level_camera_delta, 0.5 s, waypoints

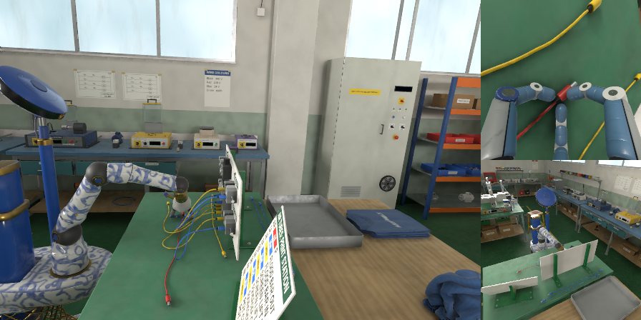R -263 639 1362, -7 83 56, 81 -28 51, 21, tips 0 -18 131, 16 9 132, -16 10 132. Base. Camera 647, 1 24 97, 100 -4 0

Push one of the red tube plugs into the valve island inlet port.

R501506502501500500491t500504502i495497501m504497501 B500500500
